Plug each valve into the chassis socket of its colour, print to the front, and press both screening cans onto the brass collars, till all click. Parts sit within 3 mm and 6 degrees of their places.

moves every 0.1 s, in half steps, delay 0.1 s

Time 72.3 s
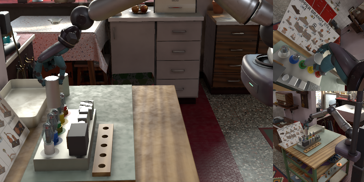C523 R433613542500600500400500491037t515520624i524573625m506573625r490542556l478542551e541526553

R503532504
R504548502
R504560502
R503566499
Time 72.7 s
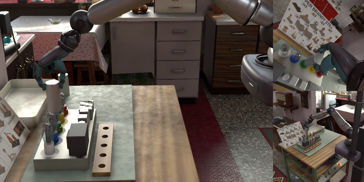C523 R433618543501600500400501490037t515520624i524573625m506573625r490542556l478542551e540529554

R503562499
R502550501
R502530501
hold
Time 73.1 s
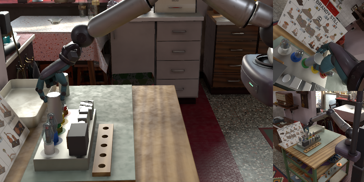C523 R433629542501600500400501490037t515520624i524573625m506573625r490542556l478542551e537535554

hold
hold
R502502501t505543482i497475493m499478493r500501500
R501504503t506547478i497473491m499476491
R501510503t506548478
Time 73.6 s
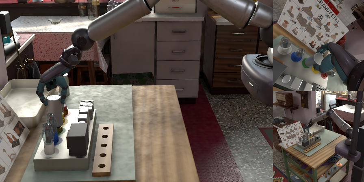C523 R433631542501600500400501490037t515520624i524573625m506573625r490542556l478542551e537535554

R501514503i497472491m500476490
R504520502
R504524502
R504526500
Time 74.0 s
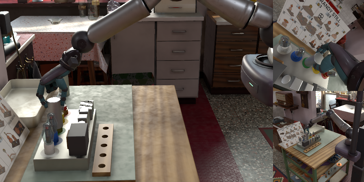C523 R433634543501600500400501490037t515521624i525573625m506573625r490543556l478542551e536538554

R503526499t506546479i495474492
R503524499
R504524502t505545480m500477491
R506524501
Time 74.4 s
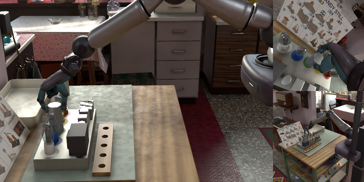C523 R433638542501600500400501490037t515521624i524573626m506573625r490543556l478542551e535540554

R506528501t506547479i497473491m500476491
R506530501499500497500
R508534502t506548478m499475490
R508538502
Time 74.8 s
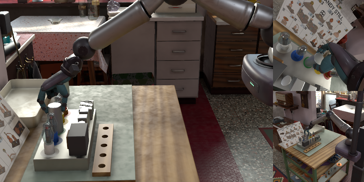C523 R432638543500600499400500491037t515520624i523572625m507572625r490543556l478542551e535541554

R509540500
R511540501
hold
R511538501
